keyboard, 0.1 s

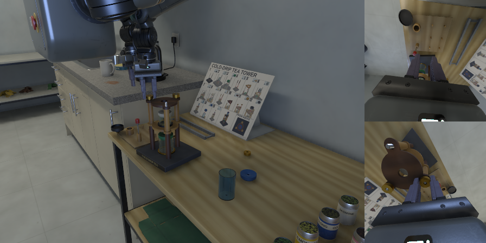R -129 303 1007, 0 100 0, -98 0 -18, 27. L -202 306 1200, 8 98 -15, 88 0 47, 28. Base. Camera 1312, -1 38 93, 100 2 0

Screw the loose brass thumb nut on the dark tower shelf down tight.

R> z15
